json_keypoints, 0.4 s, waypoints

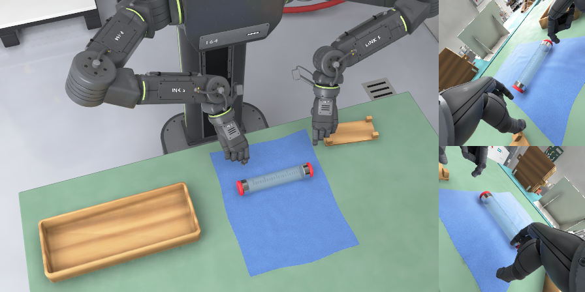R 409 -74 55, 0 0 -100, 95 31 0, 33, tips 13 6 105, 13 68 105, 5 36 62, -8 34 56, -17 32 50. L 417 136 77, -1 1 -100, -94 34 1, 29, tips 13 -11 105, 13 -67 105, 5 -37 62, -8 -34 56, -18 -33 50. Base. Camera 1107 -319 1207, -53 15 -83, 27 96 0
{"right": {"points": [408.9, -74.2, 174.7, 383.7, -82.6, 54.7, 434.5, -66.2, 54.7], "thumb": [12.5, 6.2, 104.7], "index": [12.8, 68.1, 105.2], "middle": [5.1, 36.4, 62.3], "ring": [-8.2, 34.1, 55.7], "little": [-17.5, 32.5, 50.5]}, "left": {"points": [418.5, 135.6, 196.6, 394.5, 144.6, 76.8, 440.3, 128.2, 76.3], "thumb": [12.7, -10.7, 104.5], "index": [13.1, -67.1, 105.3], "middle": [5.4, -36.9, 62.5], "ring": [-8.4, -33.6, 55.5], "little": [-17.6, -32.7, 50.4]}, "base": [0.0, 0.0, 0.000]}

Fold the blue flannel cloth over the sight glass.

{"right": {"points": [398.7, -79.1, 143.5, 375.3, -87.2, 23.6, 421.9, -72.1, 23.5], "thumb": [12.6, 10.8, 105.0], "index": [12.8, 67.1, 105.3], "middle": [4.7, 36.6, 62.7], "ring": [-8.2, 33.1, 55.7], "little": [-17.5, 32.5, 49.4]}, "left": {"points": [399.3, 90.7, 150.9, 374.8, 97.6, 31.2, 420.4, 84.0, 30.5], "thumb": [12.7, -11.3, 104.6], "index": [13.1, -67.2, 105.3], "middle": [5.4, -35.9, 62.6], "ring": [-8.3, -33.7, 56.1], "little": [-17.3, -32.7, 50.4]}, "base": [0.0, 0.1, 0.000]}
